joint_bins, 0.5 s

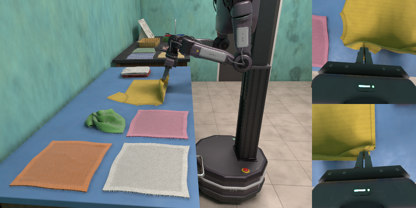R joints -6 11 -21 111 -15 -85 40, 436 -115 831, 29 0 -96, -1 -100 0, 4. L joints -11 2 -6 121 -26 -91 32, 434 163 886, 32 -1 -95, -1 -100 0, 3. Torso joints 785. Base. Camera 335 1424 1285, 11 -91 -41, -99 -10 -4

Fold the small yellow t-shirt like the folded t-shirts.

153 91 153 93 120 96 102 15 177 107 140 76 133 99 107 12 128 128 128 128
